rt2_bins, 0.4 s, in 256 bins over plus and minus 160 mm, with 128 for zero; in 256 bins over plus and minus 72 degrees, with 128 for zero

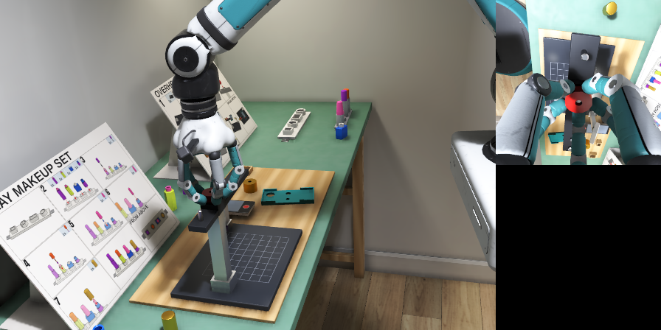R 589 17 230, 0 0 -100, 55 -84 0, 28, tips 0 -21 147, 21 -7 146, 13 19 146, -13 18 146, -21 -6 146. Base. Camera 343 847 670, 19 -89 -42, -98 -16 -10

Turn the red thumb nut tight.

0 128 128 129 128 128 84 233 128 128 128 128 128 128 128 128 128 127 127 128 129 127 128 128 128 128
